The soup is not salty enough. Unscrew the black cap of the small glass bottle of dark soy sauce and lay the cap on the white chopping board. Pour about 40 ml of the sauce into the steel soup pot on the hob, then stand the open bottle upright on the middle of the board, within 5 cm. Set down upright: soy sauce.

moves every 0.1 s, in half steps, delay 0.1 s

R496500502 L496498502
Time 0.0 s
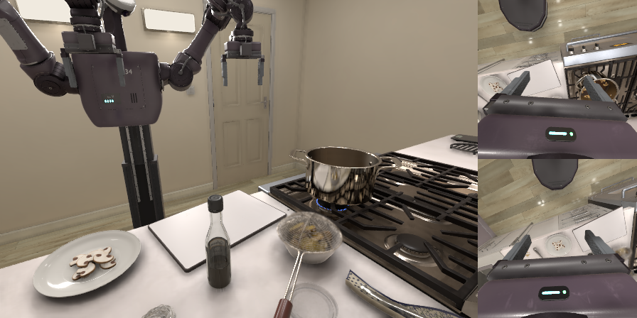C519 R401504422500600500596500529110e327437435 L500506462500600500595500530110e475438534

L496500499498504499500
L497506495496512499500
R497498503 L495514485490528496500
L493522475484544494500
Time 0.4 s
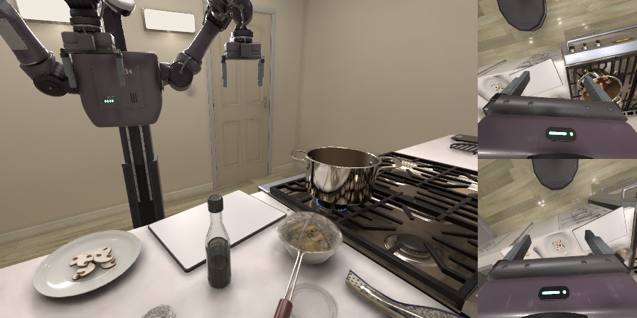C519 R401504422500600500596500529110e327437435 L500508460501600496598500519110e476439536

L491530468480556490500
L489534461478566486500
L486536458476572482500
L485536457476572479500
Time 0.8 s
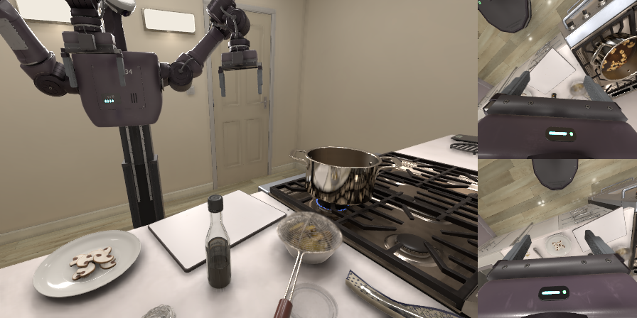C519 R401504422500600500596500529110e327437435 L499515452505598479595489471110e482448542

L485536457477570475500e518532519
L485534457477568469500e515528516
L483534459478566467500e516526512
L483534459479566463500
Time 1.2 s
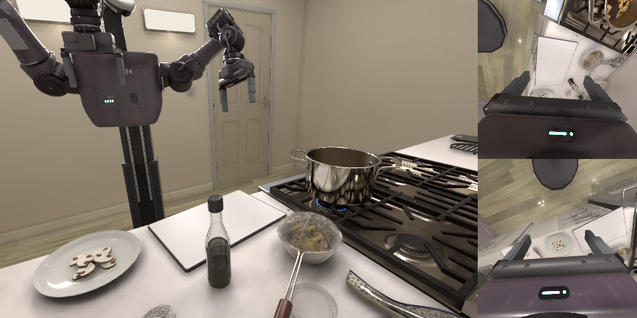C519 R401504422500600500596500529110e327437435 L496523443509592461568466435110e485453546

L485536457480564459500
L483536456482562457500
L482534457482558454500
L482534457481556452500
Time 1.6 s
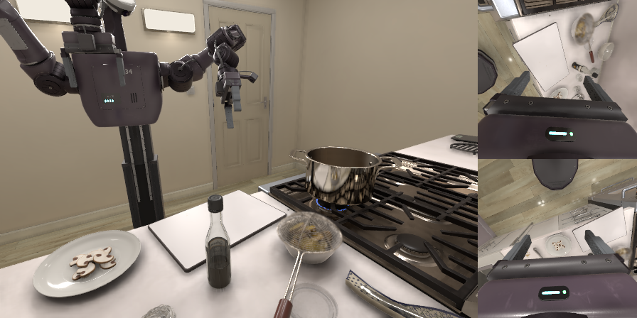C519 R401504422500600500596500529110e327437435 L493532432513580441509440421110e490459546

L480536456482554447500
L480536453482552444500
L480538450484550443500
L480538447483546440500
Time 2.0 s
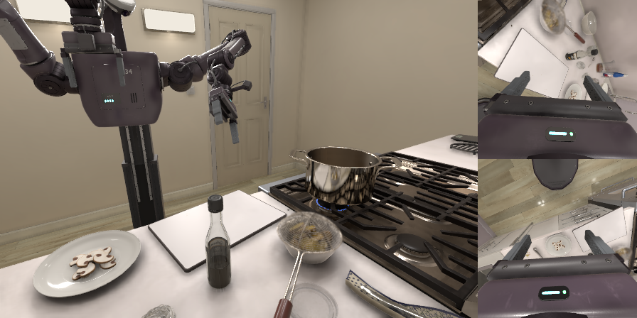C519 R401504422500600500596500529110e327437435 L489540422516567427459437433110e495463542

L481538446483540440500
L481538446486536443500
L481538446488530447500e537612464
L482536447487524451500
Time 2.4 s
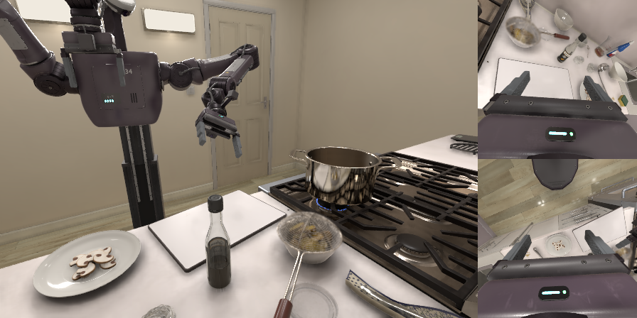C519 R401504422500600500596500529110e327437435 L485550408518549415416463460110e507485531

L487534448487520454500
L490536438489518455500e483684485
L488546423489516458500e465678464
L483548408489514464500
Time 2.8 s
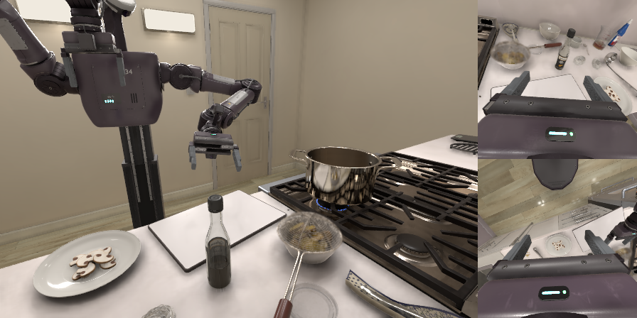C519 R402504423500600500596500529110e327437435 L483559394521535409404490474110e504523526

R496500499 L486550397491508476500
L495544397494504489500
L500536406
L504526429
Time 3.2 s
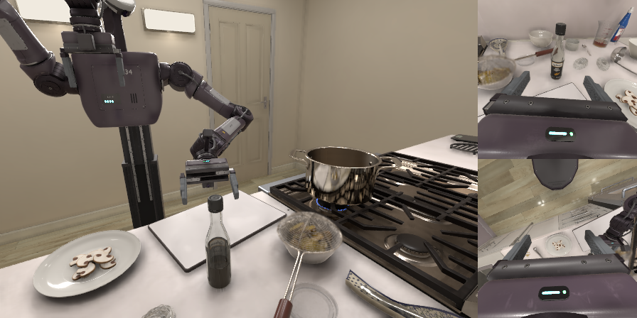C519 R401504422500600500596500529110e327437435 L482568374521530407402500478110e496541514

L506514454
L504506474
hold
hold
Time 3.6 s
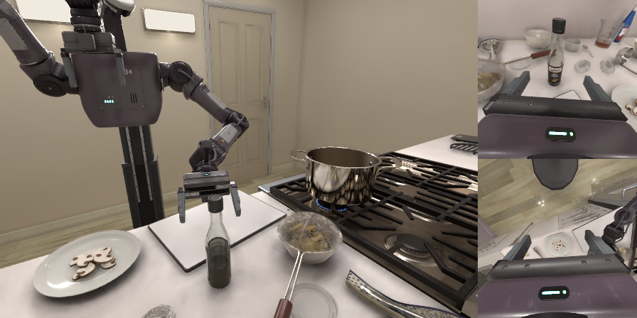C519 R401504422500600500596500529110e327437435 L483572365521529407402500478110e491547504

hold
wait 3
L497496503
hold
hold
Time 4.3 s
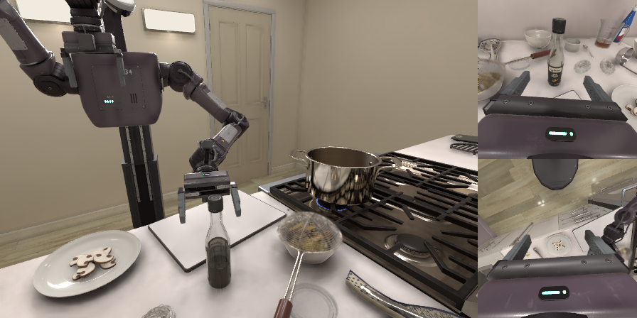C519 R401504422500600500596500529110e327437435 L483572365520529407402500479110e491546504

hold
L500502494
L502506483
L506512468
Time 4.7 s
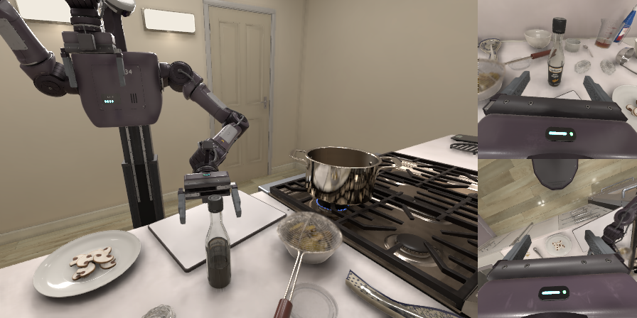C519 R401504422500600500596500529110e327437435 L484573363521529407402500478110e491547502

L510518458
L512520450
L512518447500500497500
L512512447
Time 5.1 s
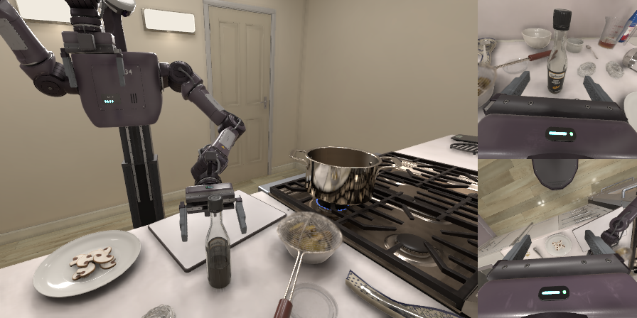C519 R401504422500600500596500529110e327437435 L487577352521529407402500479110e486549492

L511508448500500500475
L507504456
L505500467500500500460
L504498477
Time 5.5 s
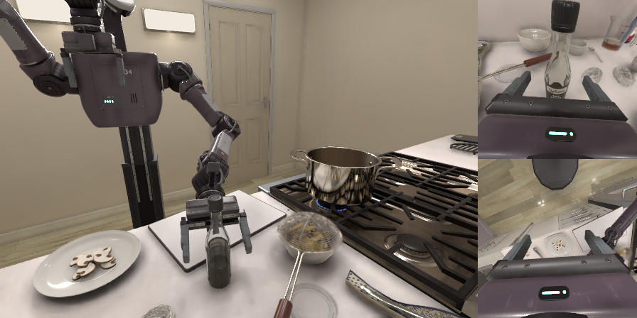C519 R401504422500600500596500529110e327437435 L490579342521529407402500479091e482548482

L501498487
L498496496
hold
L499498502500500500460
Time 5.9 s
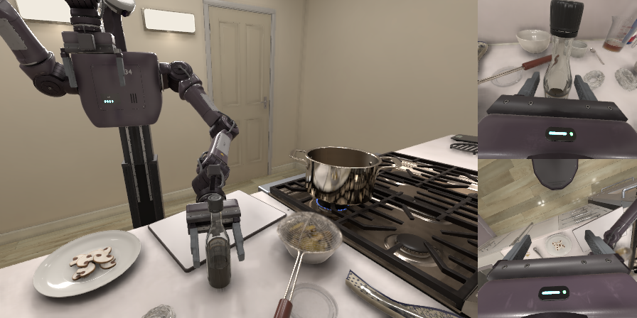C519 R401504422500600500596500529110e327437435 L490579339521529407402500478070e481548480

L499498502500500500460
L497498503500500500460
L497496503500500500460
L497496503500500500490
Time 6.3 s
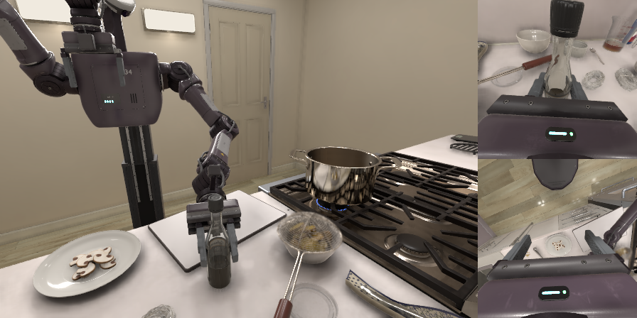C519 R401504422500600500596500529110e327437435 L490579339521529407402500479045e481548480

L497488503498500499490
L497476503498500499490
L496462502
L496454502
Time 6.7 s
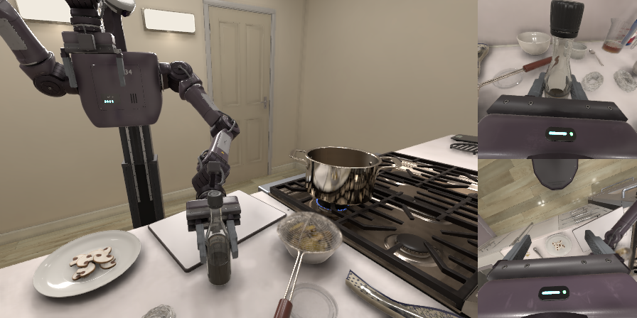C519 R401504422500600500596500529110e327437435 L490575340521528406402500478046e482547481

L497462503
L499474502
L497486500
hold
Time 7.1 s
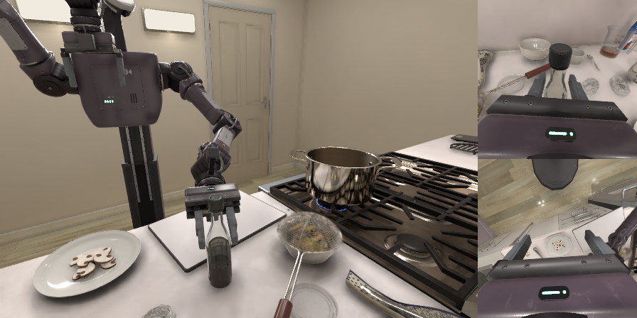C519 R401504422500600500596500529110e327437435 L490569340521529406402500479046e484545481

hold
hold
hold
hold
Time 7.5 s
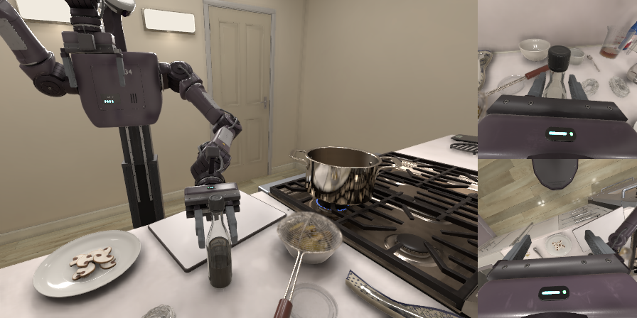C519 R401504422500600500596500529110e327437435 L490569339521529406402500479036e484545481

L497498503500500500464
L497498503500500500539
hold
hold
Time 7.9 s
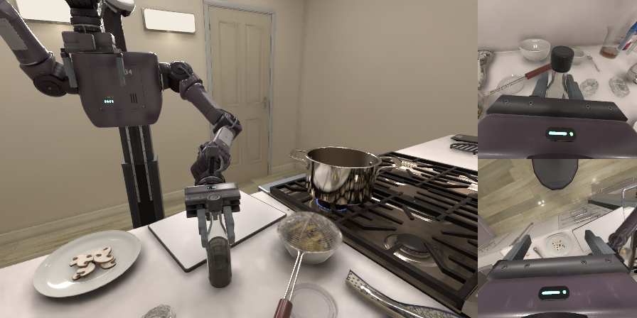C519 R401504422500600500596500529110e327437435 L490569340521529406402500479035e484545481

hold
hold
hold
hold
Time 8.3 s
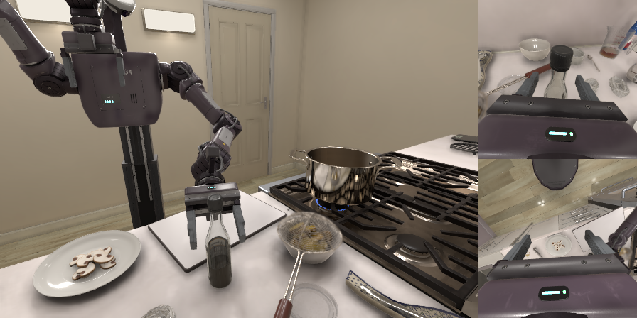C519 R401504422500600500596500529110e327437435 L490569340521529406402500479075e484545481

hold
L499500502
L499506502
L499518502
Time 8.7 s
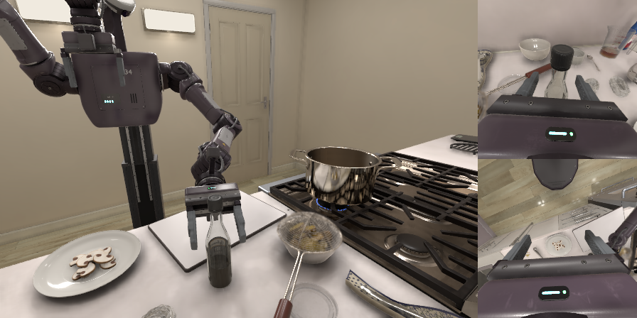C519 R401504422500600500596500529110e327437435 L490570340521529406402500479075e484545481

L499530502
L497532503
L497528503
L500522503502500501495
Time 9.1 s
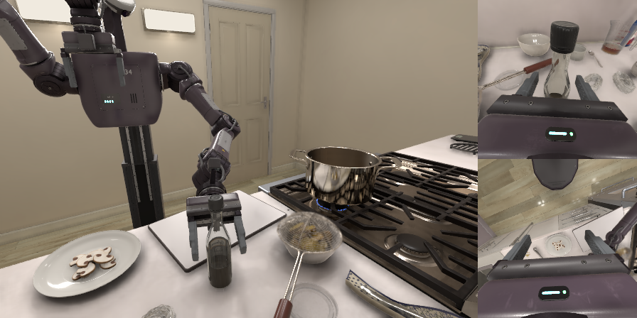C519 R401504422500600500596500529110e327437435 L490577340521529406402500479075e482547481

L499514502
L497506503
L497500503
hold
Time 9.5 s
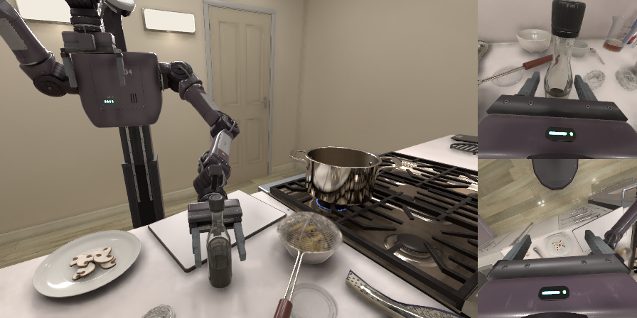C519 R401504422500600500596500529110e327437435 L491579340520530407402500479070e482547481

L499496502500500500460
L496496502500500500460
L496498502500500500460
L497498503500500497490
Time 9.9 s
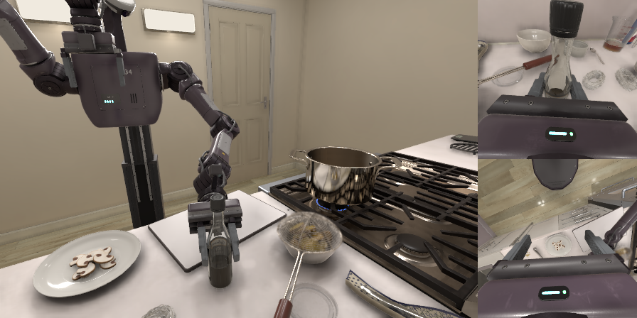C519 R401504422500600500596500529110e327437435 L491579340520530407402500479045e482547481

L497496503501500498490
L499488502500500500490
L499476502
L499462502
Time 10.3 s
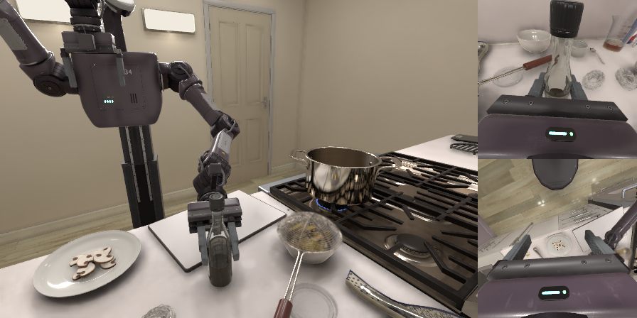C519 R401504422500600500596500529110e327437435 L491578340520530407402500479045e482547481

L497454503e501496498
L497460503e500496497
L496472502
L497484500
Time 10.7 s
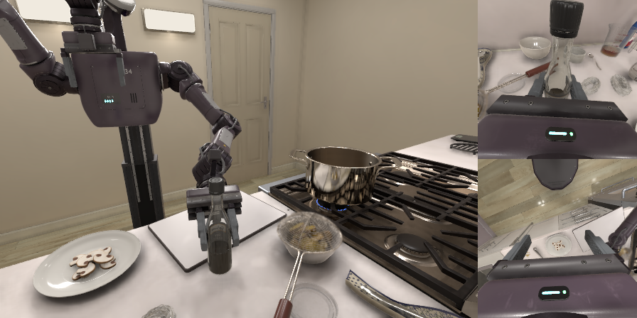C519 R401504422500600500596500529110e327437435 L491570340520529407402500479045e484546482

hold
hold
hold
hold
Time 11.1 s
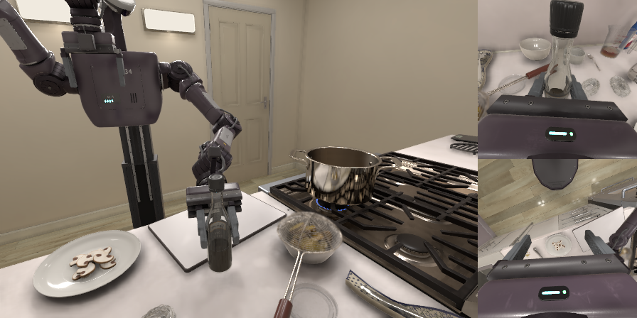C519 R401504422500600500596500529110e327437435 L491569340520529407402500479045e484545481

hold
L496496505
hold
hold
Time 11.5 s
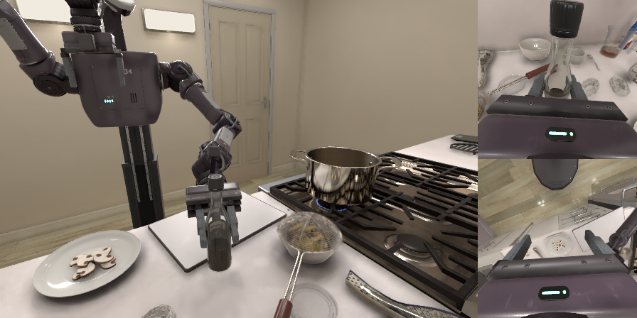C519 R401504422500600500596500529110e327437435 L490569340520529407402500479045e484545482

hold
R501502496501500498460 L489496509
R508508488500500497460e510500501 L480494517500500497500
R520514475501498496460e519498506 L468494530498502493500
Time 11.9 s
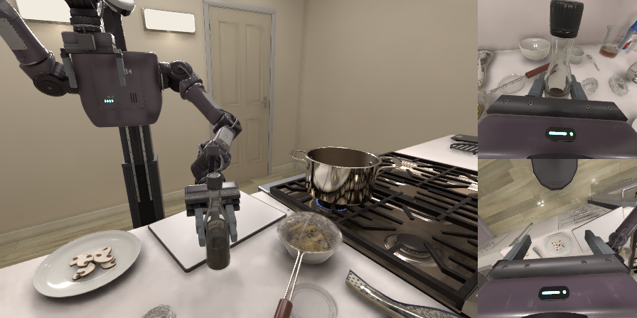C519 R403505421501600500596499529110e327437435 L489569341521529407402501479045e484546483

R530518465502498494500e528500501 L456492544496502489500
R538524456502498494500e536510486 L444490555498502487500
R545530449502498491460e540522476 L437488562496502486500
R546534447504498490469 L435492562496502486500
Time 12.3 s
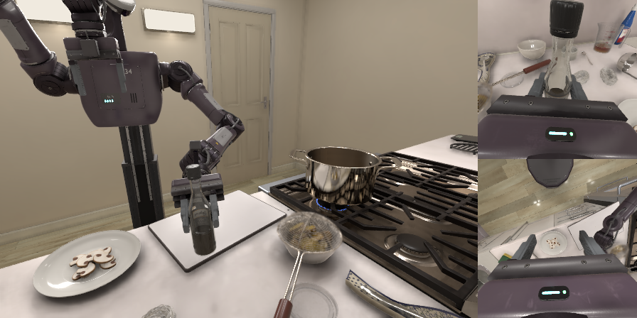C519 R412510411505600503595494531073e334439433 L477567353521525406402510480045e487548492

R545534449504496490500 L433494561498502485500
R545534449502496489500 L433492561498502485500
R545538452503496487500 L433494564498502485500
R544542456505496486500 L433494564495502485500
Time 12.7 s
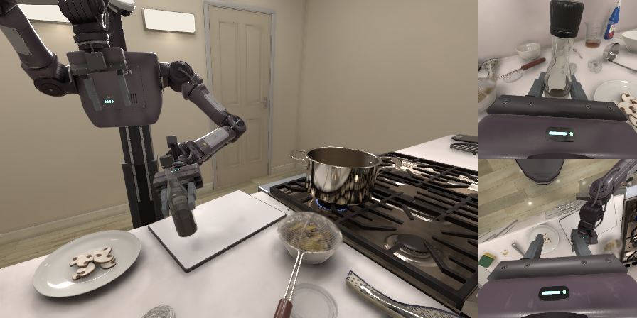C519 R423519399513599507593486533056e342446427 L463566366522522405404521482045e488549499

R543544460505496486500e530556460 L435496562495500485500
R538544469505496486500e522558460 L440498556496500486500
R531542480505496486500e512552465 L449498546499500489500
R519530487503496487500 L462498534499500492500
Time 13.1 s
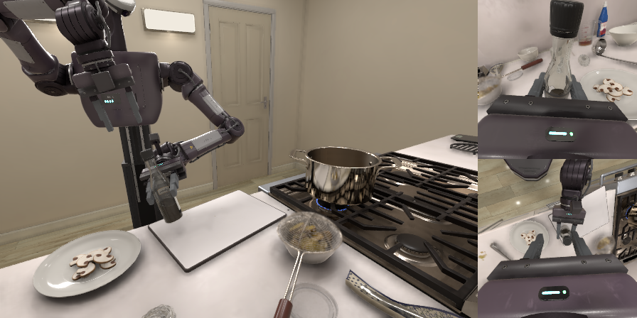C519 R432529392523597512590475536056e347457419 L451566378524517404406530482045e485552501

R508518497502498491500 L476496521498500493500
L485498511e499500492
R499500504
hold
